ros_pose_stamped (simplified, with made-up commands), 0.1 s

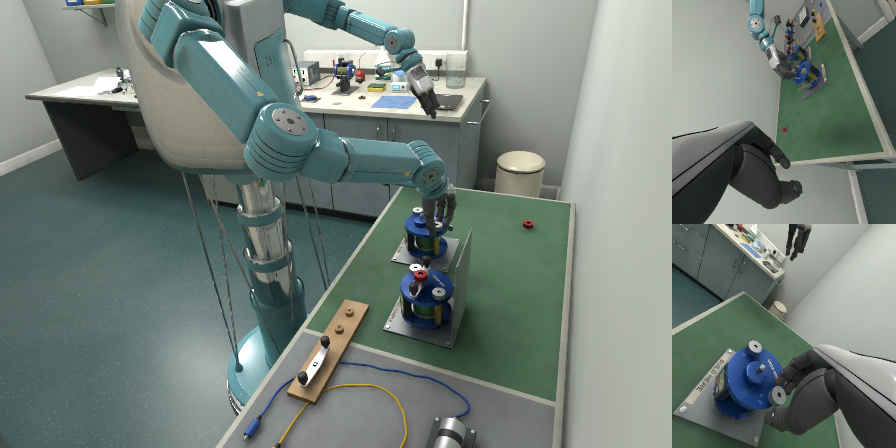R 481 -140 102, 0 -1 -100, 47 88 0, 29, tips 15 24 125, 24 68 125, 6 68 125. L 459 297 210, 31 14 -94, -42 91 0, 11, tips 16 -28 124, 16 -65 125, 6 -43 74. Base. Camera 459 -999 656, -20 82 -53, 98 18 -9
right_pose: {position: {x: 0.4807, y: -0.1401, z: 0.1019}, orientation: {x: 0.244, y: 0.970, z: -0.003, w: 0.003}}
right_gripper: {position: 0.0292}
right_thumb: {thumb_x: 0.0145, thumb_y: 0.0241, thumb_z: 0.1247}
right_index: {index_x: 0.0236, index_y: 0.0682, index_z: 0.1252}
right_middle: {middle_x: 0.0057, middle_y: 0.0685, middle_z: 0.1249}
left_pose: {position: {x: 0.4588, y: 0.2973, z: 0.2105}, orientation: {x: -0.212, y: 0.962, z: 0.038, w: 0.169}}
left_gripper: {position: 0.0108}
left_thumb: {thumb_x: 0.0156, thumb_y: -0.0284, thumb_z: 0.1242}
left_index: {index_x: 0.0156, index_y: -0.0654, index_z: 0.1251}
left_middle: {middle_x: 0.0064, middle_y: -0.0430, middle_z: 0.0743}
base: {forward: 0.0000, left: 0.0000, turn_left: 0.000}

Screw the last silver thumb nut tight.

right_pose: {position: {x: 0.4806, y: -0.1382, z: 0.1026}, orientation: {x: 0.074, y: 0.997, z: -0.004, w: 0.001}}
right_gripper: {position: 0.0282}
right_thumb: {thumb_x: 0.0147, thumb_y: 0.0245, thumb_z: 0.1247}
right_index: {index_x: 0.0235, index_y: 0.0681, index_z: 0.1251}
right_middle: {middle_x: 0.0066, middle_y: 0.0683, middle_z: 0.1252}
left_pose: {position: {x: 0.4589, y: 0.2975, z: 0.2103}, orientation: {x: -0.212, y: 0.962, z: 0.038, w: 0.169}}
left_thumb: {thumb_x: 0.0155, thumb_y: -0.0279, thumb_z: 0.1242}
left_index: {index_x: 0.0153, index_y: -0.0646, index_z: 0.1251}
left_middle: {middle_x: 0.0063, middle_y: -0.0429, middle_z: 0.0737}
base: {forward: 0.0001, left: 0.0000, turn_left: 0.000}
